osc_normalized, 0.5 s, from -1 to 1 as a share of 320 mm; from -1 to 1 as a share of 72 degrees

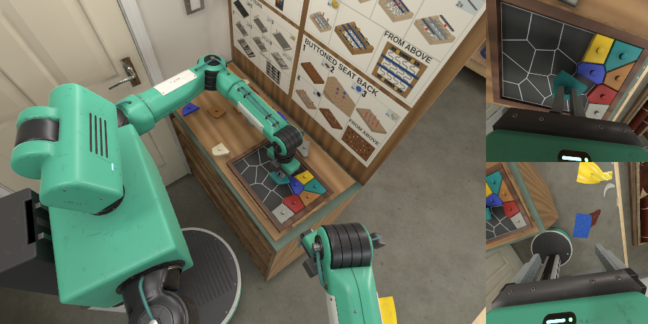R 403 -288 297, 0 0 -100, 0 -100 0, 110. L 526 51 93, 0 1 -100, 25 -97 -1, 13. Base. Camera 215 -320 965, 21 47 -86, 90 -44 -2

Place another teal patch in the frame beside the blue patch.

[0.000, 0.000, 0.000, 0.000, 0.000, 0.000, -1.00, -0.002, -0.106, -0.029, -0.001, 0.001, 0.057, 1.00, 0.000, 0.000, 0.000]
